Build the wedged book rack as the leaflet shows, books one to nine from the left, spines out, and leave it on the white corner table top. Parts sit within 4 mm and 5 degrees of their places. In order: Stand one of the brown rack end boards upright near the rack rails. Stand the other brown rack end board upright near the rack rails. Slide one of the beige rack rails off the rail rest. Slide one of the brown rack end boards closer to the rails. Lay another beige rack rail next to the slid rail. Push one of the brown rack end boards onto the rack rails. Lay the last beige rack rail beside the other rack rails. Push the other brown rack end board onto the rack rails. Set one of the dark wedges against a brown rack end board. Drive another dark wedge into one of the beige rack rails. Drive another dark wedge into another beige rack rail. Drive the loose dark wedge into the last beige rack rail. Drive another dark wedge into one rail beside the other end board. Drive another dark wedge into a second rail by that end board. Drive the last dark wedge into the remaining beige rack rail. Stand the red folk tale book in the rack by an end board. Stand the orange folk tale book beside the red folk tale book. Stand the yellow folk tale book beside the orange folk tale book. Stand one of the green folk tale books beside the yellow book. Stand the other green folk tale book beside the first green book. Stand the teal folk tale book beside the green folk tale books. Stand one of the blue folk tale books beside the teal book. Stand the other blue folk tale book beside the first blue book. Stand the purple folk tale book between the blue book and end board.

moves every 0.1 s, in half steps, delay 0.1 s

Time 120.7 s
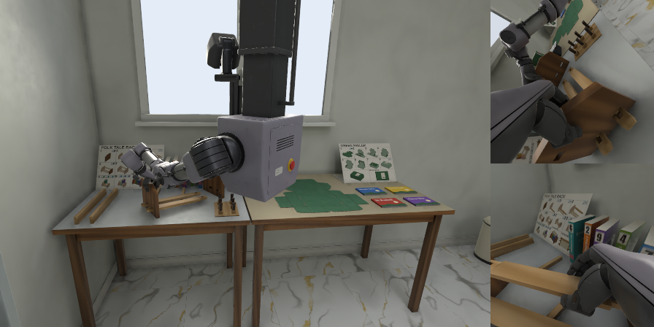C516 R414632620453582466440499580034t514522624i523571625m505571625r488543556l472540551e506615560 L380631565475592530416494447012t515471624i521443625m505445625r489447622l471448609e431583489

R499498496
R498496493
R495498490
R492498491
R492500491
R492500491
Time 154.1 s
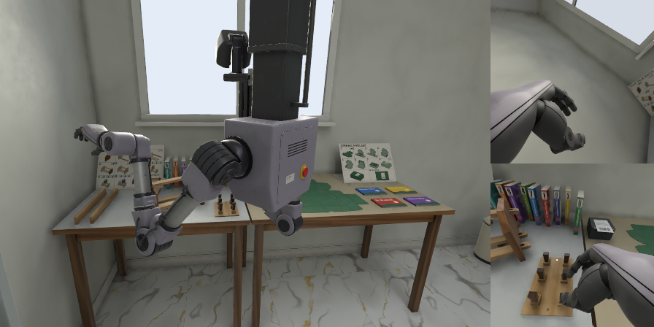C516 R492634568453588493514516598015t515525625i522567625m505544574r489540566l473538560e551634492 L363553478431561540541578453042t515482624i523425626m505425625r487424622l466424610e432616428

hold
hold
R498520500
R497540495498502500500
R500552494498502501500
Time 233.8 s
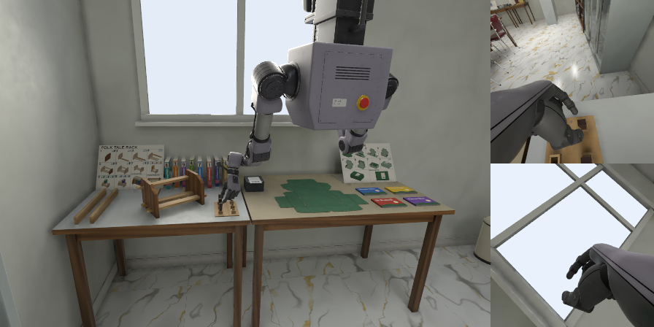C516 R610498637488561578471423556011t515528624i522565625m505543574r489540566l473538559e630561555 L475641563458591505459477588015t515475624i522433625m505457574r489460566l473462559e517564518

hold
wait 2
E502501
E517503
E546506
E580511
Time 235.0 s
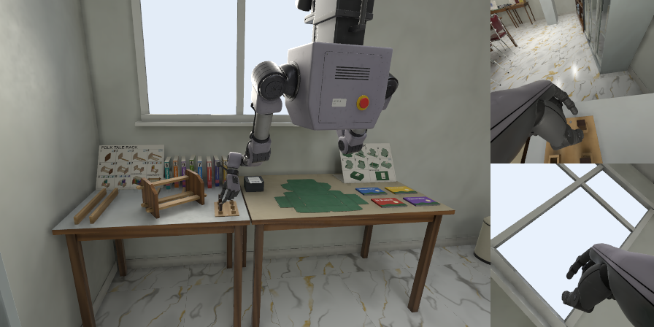C516 R610498637488561578471423556011t515528624i522565625m505543574r489540566l473538559e630561555 L475641563458591505459477588015t515475624i522433625m505457574r489460566l473462559e517564518

E567509
hold
hold
hold
hold
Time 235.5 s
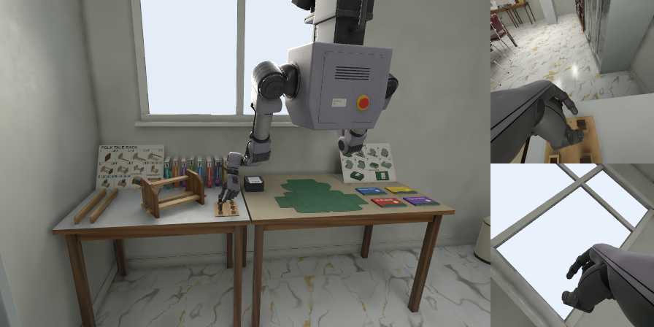C516 R610498637488561578471423556011t515528624i522565625m505543574r489540566l473538559e630561555 L475641563458591505459477588015t515475624i522433625m505457574r489460566l473462559e517564518

hold
hold
L497514498
L495528494
L493532496
L498528499
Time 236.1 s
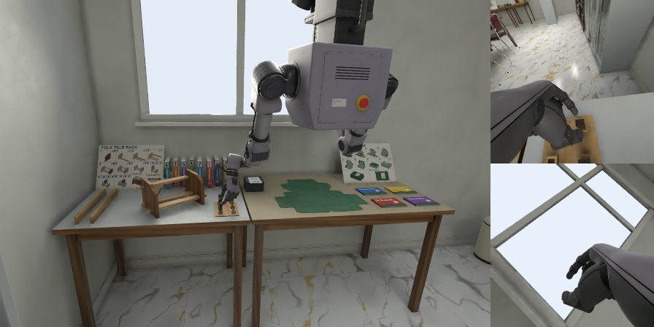C516 R610498637488561578471423556011t515528624i522565625m505543574r489540566l473538559e630561555 L475646563458591505459477588015t515475624i522433625m505457574r489460566l473462559e515563520

L499516502
hold
hold
hold
Lt500496500i500503500
Lt500494500i500504500
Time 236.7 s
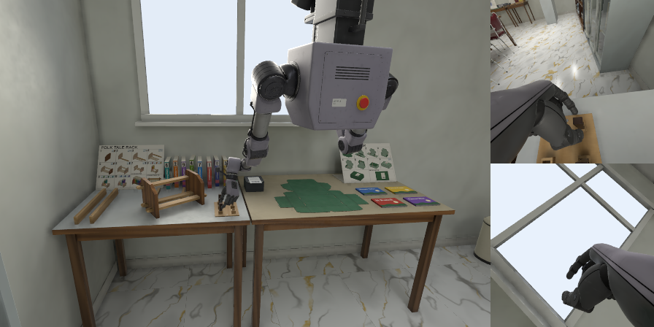C516 R610498637488561578471423556011t515528624i522565625m505543574r489540566l473538559e630561555 L474648563458591505459477588015t515474624i522433625m505457574r489460566l473462559e515562522

Li500504500
Lt500495500i500504500
Lt500495500i500504500
Li500504500
Lt500495500i500505500
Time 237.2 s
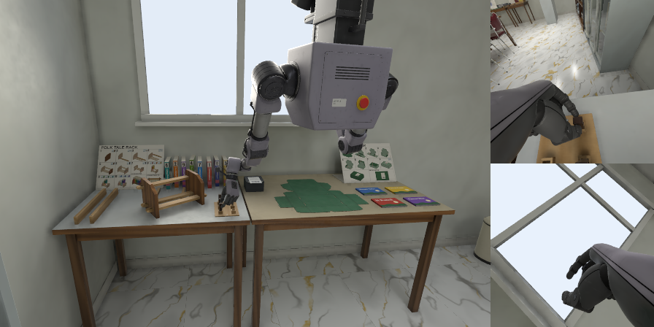C516 R610498637488561578471423556011t515528624i522565625m505543574r489540566l473538559e630561555 L474648563458591505459477588003t515466625i522440625m505457574r489460566l473462559e515562522

Lt500495500i500505500
Lt500499500i500502500
Lt501493498i500506498m500500499l500500499
Lt502487495i499512495m500500497r500500497l500500497
Lt502482493i499516493
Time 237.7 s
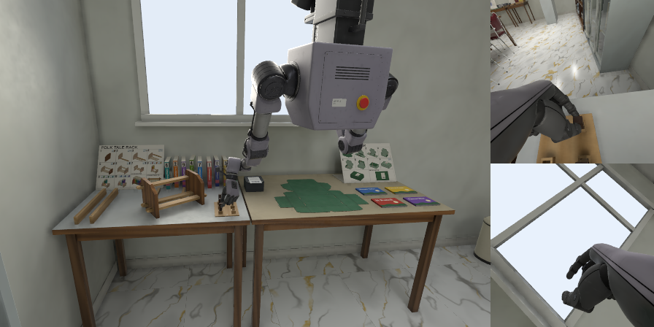C516 R610498637488561578471423556011t515528624i522565625m505543574r489540566l473538559e630561555 L474648563458591505459477588000t515464625i521442626m505457573r489460565l473462558e515562522

L500488500m500500497r500500497
L500466500t503483494i498517493m500500497r500500497l500500498
L499458502505492503500m500500497l500500498
L493468503512480508500t505484495m500500497r500500497l500500498
L486480503517466511500m500500497r500499497l500500498
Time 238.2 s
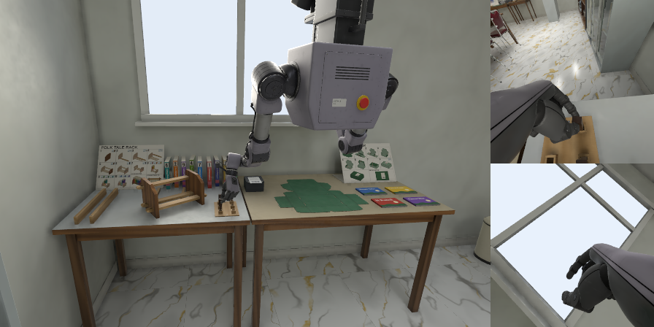C516 R610498637488561578471423556011t515528624i522565625m505543574r489540566l473538559e630561555 L474641563456589506454472584000t513462624i521443625m505456568r489460560l473462555e516566516

L483490503522454515500
L481494504523450516500t505484494m500500497r500499497l500499498
L482494502524450514500
L480492501525448512500
L479492503525448512500t505484494m500499498r500499499l500499499
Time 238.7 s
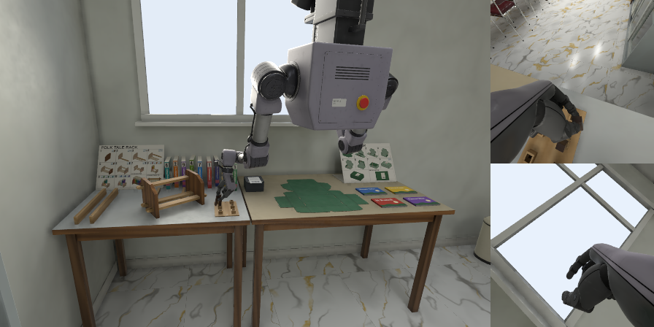C516 R610498637488561578471423556011t515528624i522565625m505543574r489540566l473538559e630561555 L468638564442582500428449547000t513462624i521442626m505456564r488459557l473462552e513569510

L477492501525448512500
L477488501525448510500
L476488500524448507500t506484494r500499500l500499499
L474488502524448507500
L474486499524448507500
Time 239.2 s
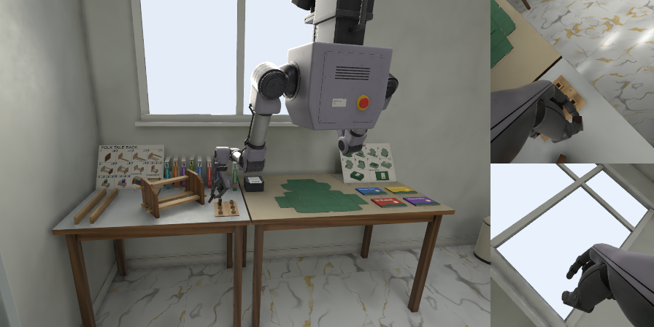C516 R610498637488561578471423556011t515528624i522565625m505543574r489540566l473538559e630561555 L462635564438577488423437494000t514462624i521442626m505455563r488457556l472460551e509572503

L473484501525446505500
L471484500527446504500
L468482500528448502500
L470482499527448499500
L470480499527448499500
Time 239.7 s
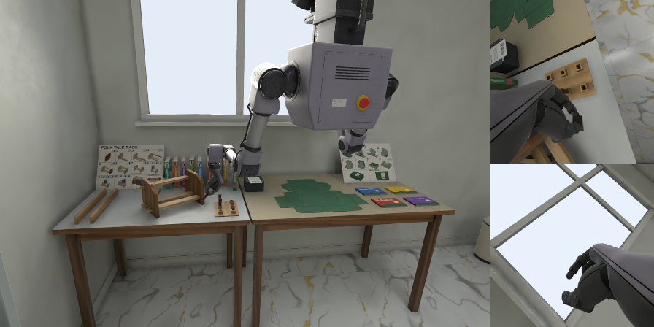C516 R610498637488561578471423556011t515528624i522565625m505543574r489540566l473538559e630561555 L454631563445580477441443443000t515462624i521442626m505455563r488457556l472460551e503574494

L468480498527448496500
L465478498528448495500
L462476499529450493500
L465476498532450492500
L465474495530450491500
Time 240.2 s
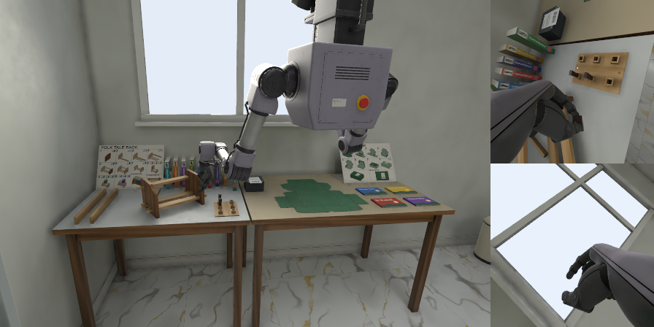C516 R610498637488561578471423556011t515528624i522565625m505543574r489540566l473538559e630561555 L445625563461589477476466409000t515463624i521442626m505455563r488457556l472460551e494574483

L463472497529452489500
L459470496532452485500
L460470495533452484500
L460468492534454482500
L458468494533456479500
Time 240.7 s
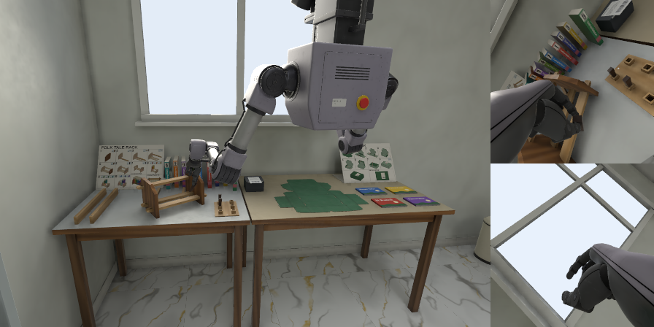C516 R610498637488561578471423556011t515528624i522565625m505543574r489540566l473538559e630561555 L435617562482598492518495402000t515463624i521442626m505455563r488457556l472460551e483571470

L458466491533458476500
L456464490534458475500
L457464488532460474500
L455462484533460469500
L454460483531462468500
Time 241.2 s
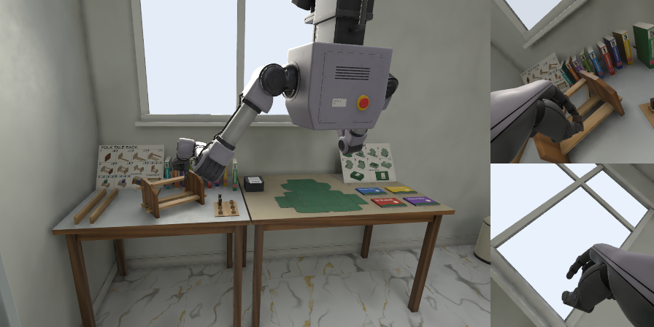C516 R610498637488561578471423556011t515528624i522565625m505543574r489540566l473538559e630561555 L424607560505598521556514418000t515463624i521442626m505455563r488457556l472460551e469561456

L455462484529466469500
L461466486526470472500i498518492
L472476488520478477500
L486486493512488486500
L494494498
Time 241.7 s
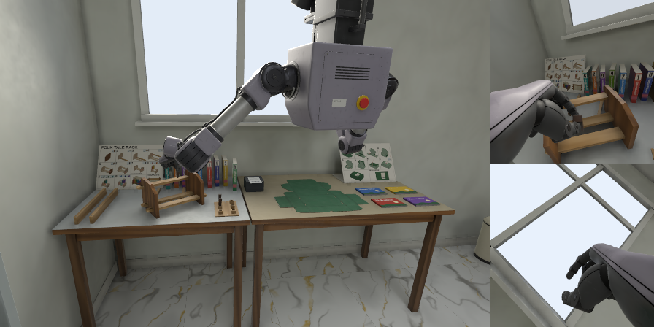C516 R610498637488561578471423556011t515528624i522565625m505543574r489540566l473538559e630561555 L416598558519588543576514437000t515463624i521442626m505455563r488457556l472460551e460551447

hold
hold
hold
B502504502
B506515507
L496498499 B512530514
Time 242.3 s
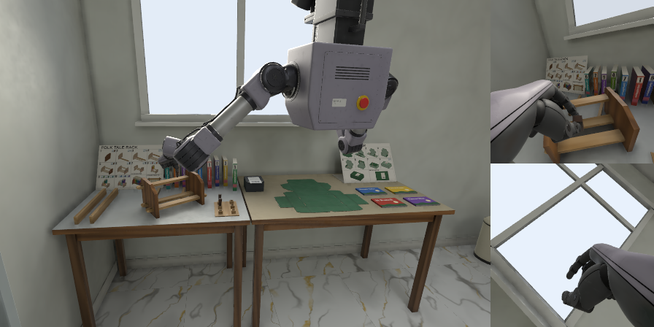C516 R608498638488561578471423556011t515528624i522565625m505543574r489540566l473538559e627561556 L415599557519588543577514437000t515463624i521442626m505455563r488457556l472460551e458551447

B517542519
B519547521
B518545521
B515538518
B510524511
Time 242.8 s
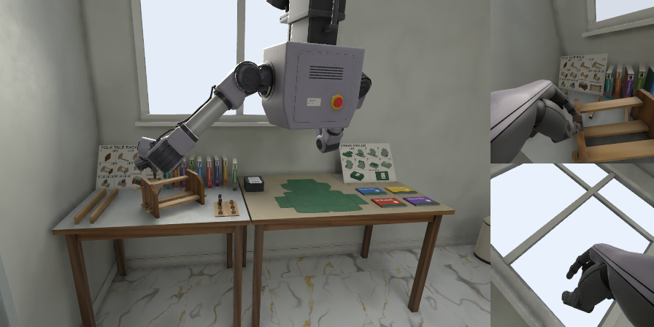C516 R572498641482561577467423554011t515528624i522565625m505543574r489540566l473538559e595561561 L384598546516588544581514443000t515463624i521442626m505455563r488457556l472460551e435551439

hold
hold
hold
hold
hold
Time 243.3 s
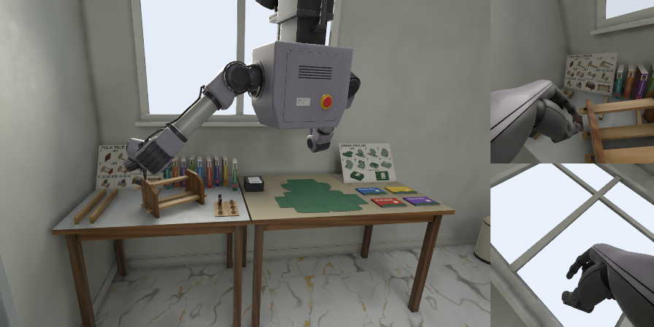C516 R566498641482561577466423554011t515528624i522565625m505543574r489540566l473538559e593561561 L380598545516588544581514444000t515463624i521442626m505455563r488457556l472460551e434551439

hold
L500522500502498501500
L502548501504498501500
L507576501507498504500
L506592499509496505500
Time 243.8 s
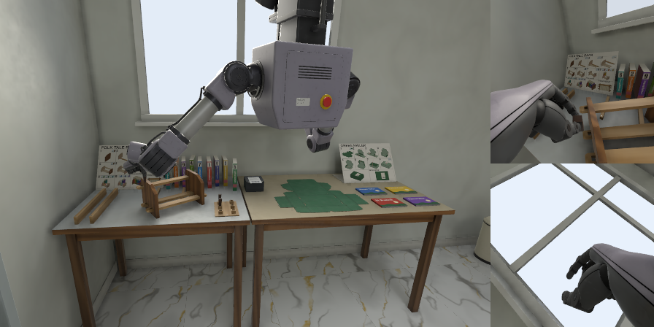C516 R566498641481561577466423554011t515528624i522565625m505543574r489540566l473538559e593561561 L380605545515587547582516445000t515463624i521442626m505455563r488457556l472460551e439557442

L506600499510496503500
L504602501507496504500
L506592502507494504500
L508576506506496502500
L509554508503498503500
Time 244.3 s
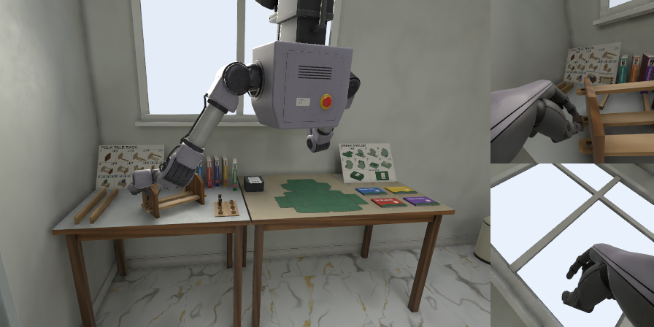C516 R566498641482561577466423554011t515528624i522565625m505543574r489540566l473538559e593561561 L381631545510584554583522449000t515463624i521442626m505455563r488457556l472460551e450568454

L510532510
L508516506
L503506503
hold
hold
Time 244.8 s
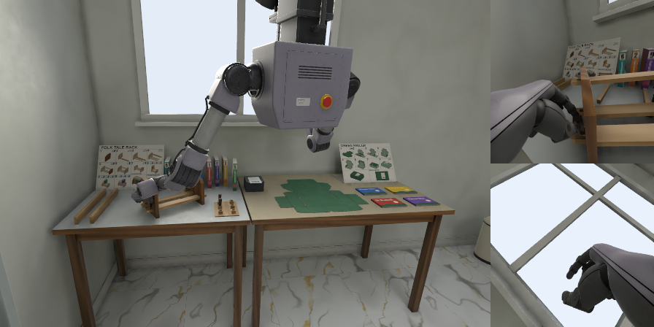C516 R566498641481561577466423554011t515528624i522565625m505543574r489540566l473538559e593561561 L383638547509583555583524450000t515463624i521442626m505455563r488457556l472460551e452569458

hold
L500504503497500497500
L500510503
L500510503497500497500
L501506498
L504502495
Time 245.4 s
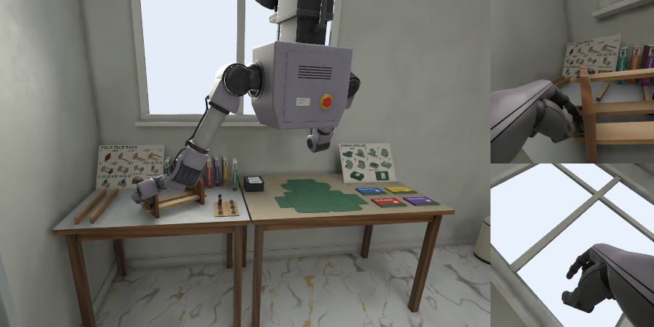C516 R566498641481561577466423554011t515528624i522565625m505543574r489540566l473538559e593561561 L383639548510584553584521450000t515463624i521442626m505455563r488457556l472460551e452569459

L505502494
L503502497497500497500
L499498502492500494500
L495496506486500489500
L494496508481500485500
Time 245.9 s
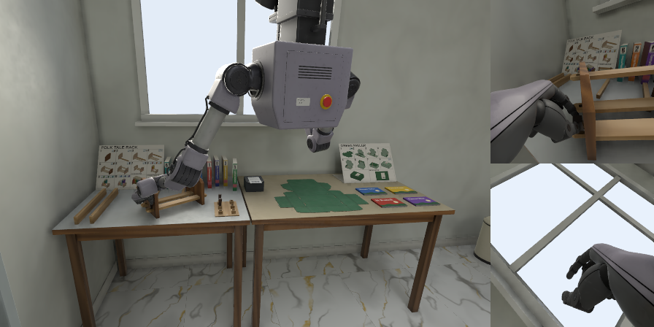C516 R566498641481561577466423554011t515528624i522565625m505543574r489540566l473538559e593561561 L384639547515587548585514449000t515463624i521442625m505455563r488457556l472460551e451569460

L492496509480500484500
L491498511480500484500
L491500511483500486500
L492502509486500489500
L495506506491500492500
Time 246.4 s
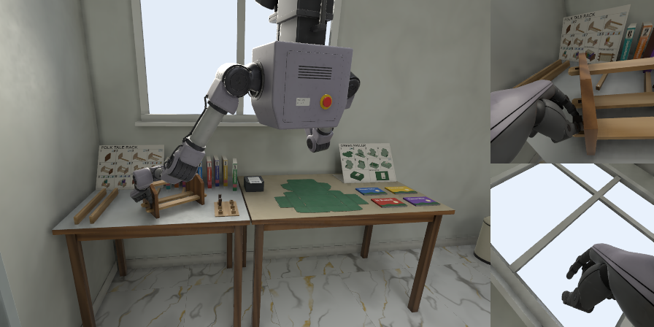C516 R566498641481561577466423554011t515528624i522565625m505543574r489540566l473538559e593561561 L382639549527590533585494448000t515463624i521442625m505455563r488457556l472460551e447567468

L498506506495500496500
hold
hold
L498500499t504484495
hold
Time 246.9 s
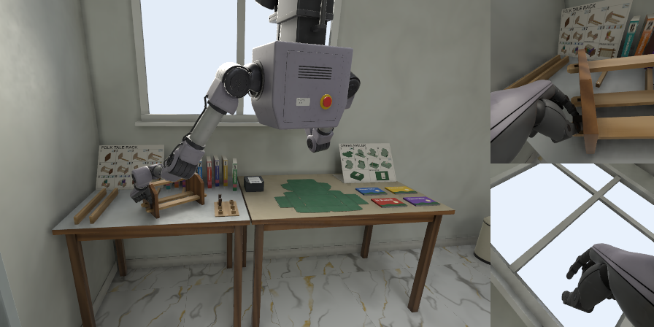C516 R566498641481561577466423554011t515528624i522565625m505543574r489540566l473538559e593561561 L382640550528591532585491448000t515463624i521443625m505455563r488457556l472460551e446566471

hold
L496508505495502496500
L496514507494502495500
L499516507500502500500
L504518498506500505500
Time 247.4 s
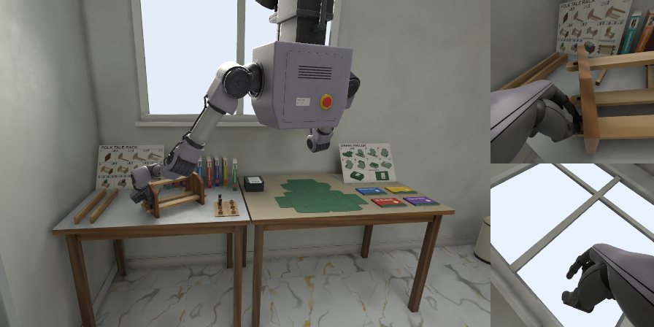C516 R566498642481561577466423554011t515528624i522565625m505543574r489540566l473538559e593561561 L381643551530591530584489447000t515463625i521443625m505455563r488457556l472460551e445565475

L504516495506500505500
L501514498505500504500
L503514500505500504500
L503512500
L501510498
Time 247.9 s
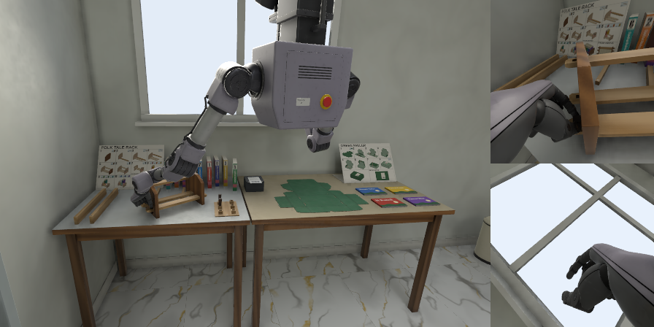C516 R566498641481561577466423554011t515528624i522565625m505543574r489540566l473538559e593561561 L381646550527590534585495447000t515463625i521443625m505455563r488457556l472460551e447566475

hold
L501504498
hold
hold
L500500500
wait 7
Lt502488496i499513495
Lt501497499i500504499
Lt500501500i500499500
hold
Lt500501500i500499500
hold
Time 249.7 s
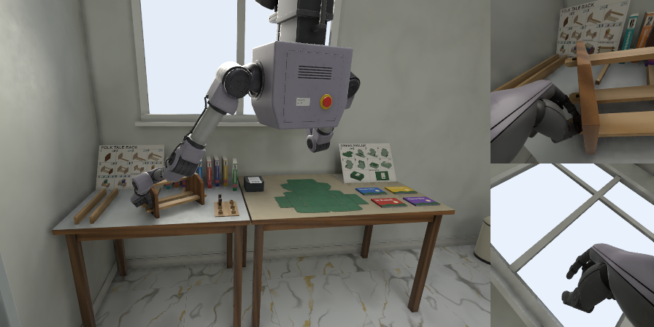C516 R566498641481561577466423554011t515528624i522565625m505543574r489540566l473538559e593561561 L381647550527590534585495447002t515465625i522440626m505455563r488457556l472460551e446566476

Lt500503500i500497500
Lt501508500i501493500m500501504r500501503l500501503
Li501492500m500500506r500502506l500501504
Lt500505500i500496500m500500506r500503507l500501504
Lm500500506r500502506l500501505
Li500501500m500501505r500501504
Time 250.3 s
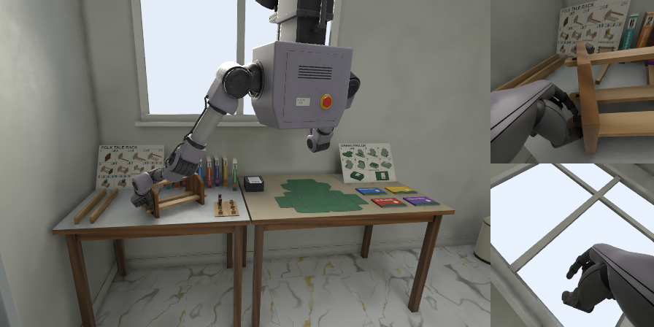C516 R566498641481561577466423554011t515528624i522565625m505543574r489540566l473538559e593561561 L381647551527590534585495447013t515473625i522433626m505456569r489460562l473461555e446566476

L498496499i500501500m500501504l500501504
L492486491
L483476483m500500501r500500501
L478474479
L480476484
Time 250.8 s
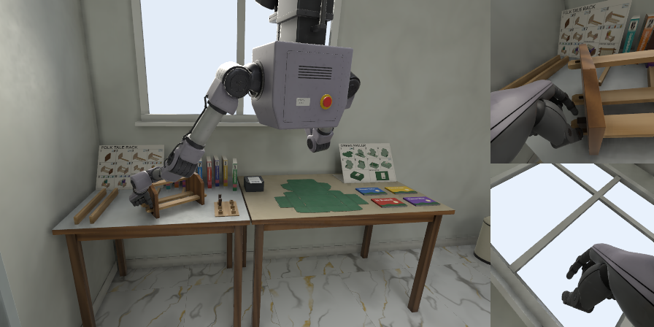C516 R566498641481561577466423554011t515528624i522565625m505543574r489540566l473538559e593561561 L379643548527590534585495447012t515473625i522434626m505457574r489460566l473462560e444565471

L489486491
hold
hold
hold
L500500500499502502500t500499500i500501500
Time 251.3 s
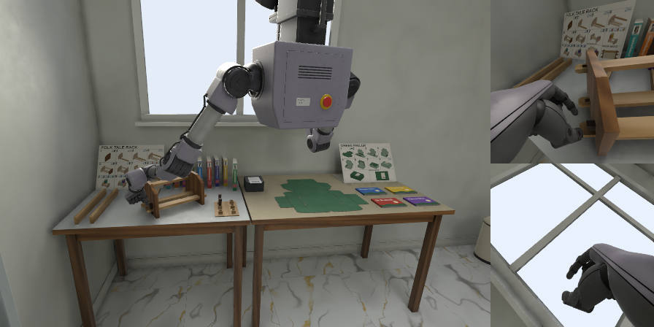C516 R566498641481561577466423554011t515528624i522565625m505543574r489540566l473538559e593561561 L377641546527590534585495447012t515473625i522434626m505457574r489460566l473462560e443565470

L501504493493508505500t500502500i500498500
L503506487485516509500
L505508478477526512500
L506512471469536516500
L507514467465542518500
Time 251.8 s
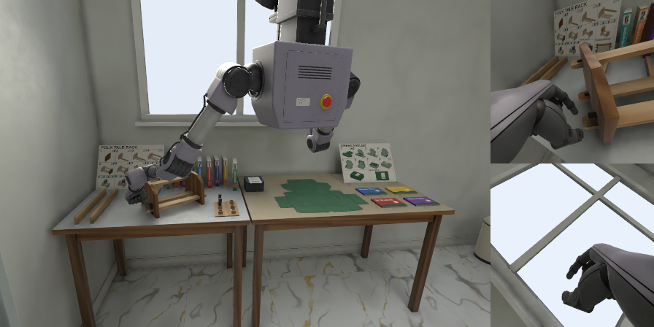C516 R566498641481561577466423554011t515528624i522565625m505543574r489540566l473538559e593561561 L378642542523596517576493435015t515475625i522432626m505457574r489460566l473462560e443564470

L511514465466544516500
L511512465466544516500
L512512463466544513500
L514512467466546511500
L514512467467546509500
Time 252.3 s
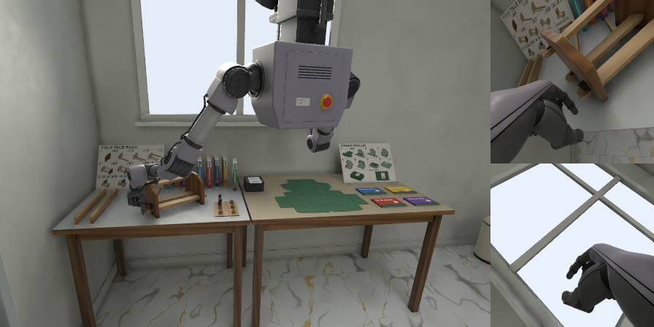C516 R566498641481561577466423554011t515528624i522565625m505543574r489540566l473538559e593561561 L380646531507597478545477414015t515475625i522432626m505457574r489460566l473462560e444565472

L515510469465546508500
L518510468467548506500
L522508474466548503500
L523508478467548502500
L525508482470550499500
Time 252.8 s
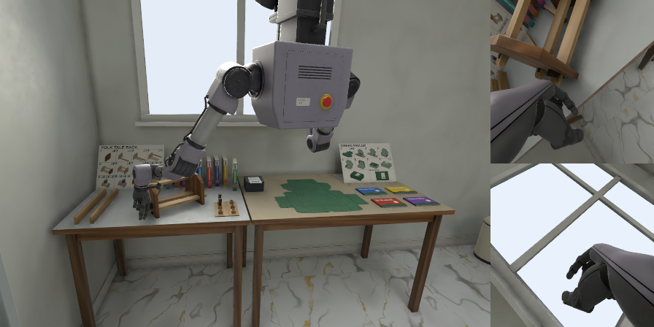C516 R566498641481561577466423554011t515528624i522565625m505543574r489540566l473538559e593561561 L384648521485586450507451413015t515475625i522432626m505457574r489460566l473462560e448567476

L526508480468550497500
L530506486468550495500
L533506491471550492500
L535504498472550490500
L537504499472550490500
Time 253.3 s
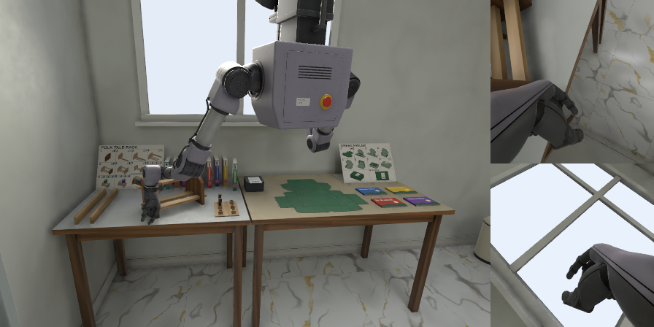C516 R566498641481561577466423554011t515528624i522565625m505543574r489540566l473538559e593561561 L391650517462571441467430437015t515475625i522432626m505457574r489460566l473462560e454569482

L537502505473552488500
L539502509476552485500
L543500514477550484500
L544500518477550484500
L546498522477552481500
